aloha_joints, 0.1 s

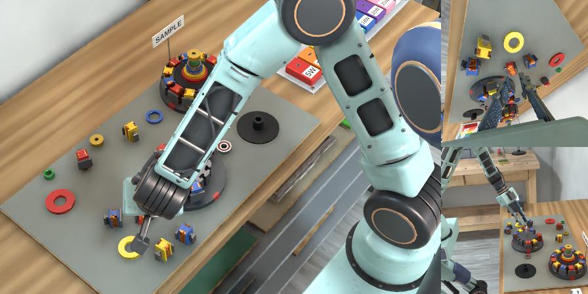R joints -4 28 42 128 -78 50 -29, 447 171 81, 48 -25 -84, 68 71 17, 26. Torso joints 306. Base. Camera -117 623 1106, 41 -49 -77, -77 -64 0
[-0.069, 0.496, 0.734, 2.231, -1.362, 0.879, -0.505, 0.19, 0.306, 0.000, 0.000, 0.000]

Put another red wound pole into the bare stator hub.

[-0.270, 0.578, 0.671, 2.297, -1.558, 1.084, -0.217, 0.31, 0.306, 0.000, 0.000, 0.000]
